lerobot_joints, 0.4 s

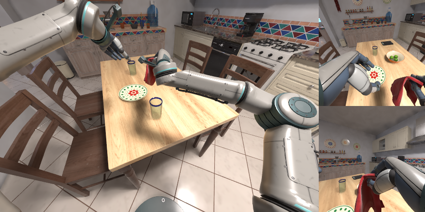R joints 113 32 86 99 -129 -78 144, 676 4 335, 73 42 -54, 68 -48 55, 0, tips 17 44 119, 21 58 122, 4 58 122, -12 53 120, -28 55 107. L joints 143 37 62 81 80 73 -116, 655 135 370, 31 -47 -83, -86 -51 -3, 45, tips 15 -18 122, 21 -78 123, 4 -78 123, -13 -78 119, -28 -80 107. Torso joints 649. Camera 132 -3 540, 73 -3 -69, -4 -100 0
{"right_j1.pos": 112.7, "right_j2.pos": 32.1, "right_j3.pos": 86.2, "right_j4.pos": 99.5, "right_j5.pos": -129.3, "right_j6.pos": -77.5, "right_j7.pos": 143.8, "right_grip.pos": 0, "right_thumb_x.pos": 16.7, "right_thumb_y.pos": 43.6, "right_thumb_z.pos": 119.1, "right_index_x.pos": 21.2, "right_index_y.pos": 58.1, "right_index_z.pos": 121.9, "right_middle_x.pos": 4.4, "right_middle_y.pos": 58.3, "right_middle_z.pos": 121.9, "right_ring_x.pos": -12.5, "right_ring_y.pos": 53.5, "right_ring_z.pos": 119.7, "right_little_x.pos": -27.5, "right_little_y.pos": 55.5, "right_little_z.pos": 107.3, "left_j1.pos": 142.7, "left_j2.pos": 37.1, "left_j3.pos": 61.8, "left_j4.pos": 80.7, "left_j5.pos": 80.0, "left_j6.pos": 72.8, "left_j7.pos": -116.3, "left_grip.pos": 48, "left_thumb_x.pos": 14.8, "left_thumb_y.pos": -17.6, "left_thumb_z.pos": 122.1, "left_index_x.pos": 21.3, "left_index_y.pos": -77.7, "left_index_z.pos": 123.3, "left_middle_x.pos": 3.6, "left_middle_y.pos": -77.6, "left_middle_z.pos": 123.3, "left_ring_x.pos": -12.7, "left_ring_y.pos": -77.8, "left_ring_z.pos": 119.4, "left_little_x.pos": -27.7, "left_little_y.pos": -79.7, "left_little_z.pos": 106.8, "t1.pos": 648.8}

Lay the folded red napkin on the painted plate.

{"right_j1.pos": 117.3, "right_j2.pos": 34.6, "right_j3.pos": 85.5, "right_j4.pos": 94.1, "right_j5.pos": -115.2, "right_j6.pos": -64.7, "right_j7.pos": 115.6, "right_grip.pos": 0, "right_thumb_x.pos": 17.2, "right_thumb_y.pos": 56.2, "right_thumb_z.pos": 113.8, "right_index_x.pos": 20.4, "right_index_y.pos": 45.7, "right_index_z.pos": 117.8, "right_middle_x.pos": 4.6, "right_middle_y.pos": 53.8, "right_middle_z.pos": 119.9, "right_ring_x.pos": -12.5, "right_ring_y.pos": 54.0, "right_ring_z.pos": 119.6, "right_little_x.pos": -27.1, "right_little_y.pos": 56.0, "right_little_z.pos": 107.7, "left_j1.pos": 146.0, "left_j2.pos": 52.2, "left_j3.pos": 60.9, "left_j4.pos": 98.9, "left_j5.pos": 72.4, "left_j6.pos": 64.6, "left_j7.pos": -99.3, "left_grip.pos": 48, "left_thumb_x.pos": 14.9, "left_thumb_y.pos": -17.4, "left_thumb_z.pos": 122.1, "left_index_x.pos": 21.3, "left_index_y.pos": -77.8, "left_index_z.pos": 123.3, "left_middle_x.pos": 3.7, "left_middle_y.pos": -77.7, "left_middle_z.pos": 123.3, "left_ring_x.pos": -12.6, "left_ring_y.pos": -78.6, "left_ring_z.pos": 119.2, "left_little_x.pos": -27.7, "left_little_y.pos": -80.0, "left_little_z.pos": 107.0, "t1.pos": 648.8}
